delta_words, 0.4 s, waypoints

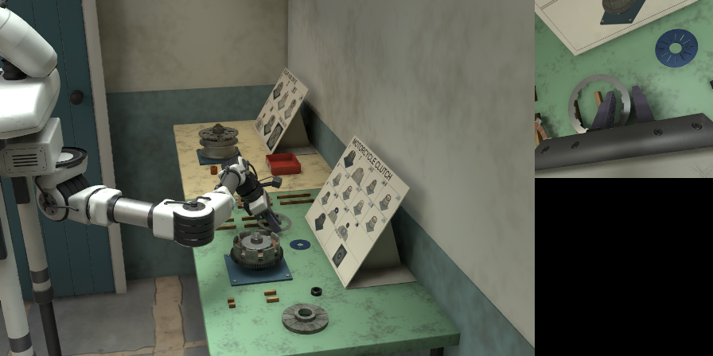R 21 826 1660, 52 84 13, 8 10 -99, 27. Base. Camera 848, 0 38 93, 100 1 0

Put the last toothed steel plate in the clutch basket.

R down 6 tipaway 0 B500500500
